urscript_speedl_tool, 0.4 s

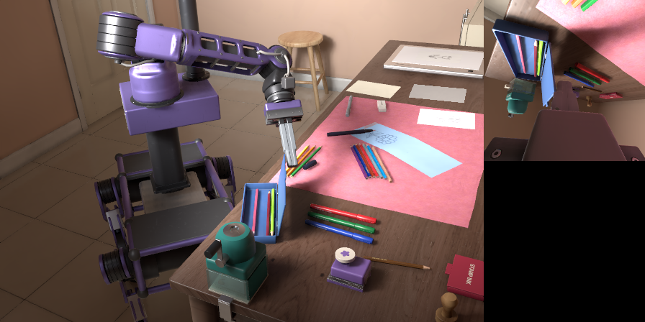R 73 550 946, 9 68 -73, 99 0 13, 0. Camera 634, -3 50 87, 100 7 0

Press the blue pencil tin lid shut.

speedl(in_tool([-0.027, -0.099, -0.005, 0.19, 0.01, 0.16]), a=5)
rq_move(255)
